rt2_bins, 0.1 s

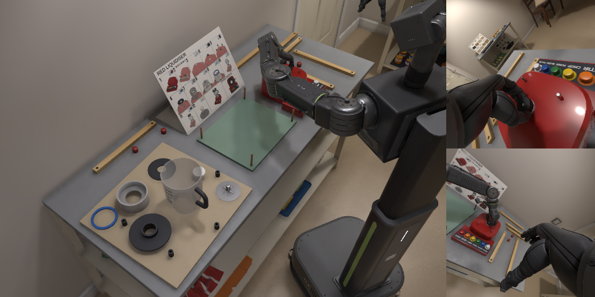R 450 -155 1285, 0 0 -100, 94 35 0, 81, tips 13 -10 103, 18 89 104, 3 90 105, -11 90 102, -24 88 86. L 645 67 960, 0 0 -100, -13 99 0, 24, tips 11 -22 104, 19 -59 105, 4 -58 105, -8 -35 47, -18 -35 43. Base. Camera -583 884 2051, 62 -26 -74, -40 -92 -1

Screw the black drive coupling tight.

0 128 128 128 128 128 128 0 128 128 128 128 128 128 128 128 128 128 128 128 128 128 128 128 128 128 128 128 130 177 128 130 128 128 126 128 128 127 128 128 128 128 128 128 128 128 128 128
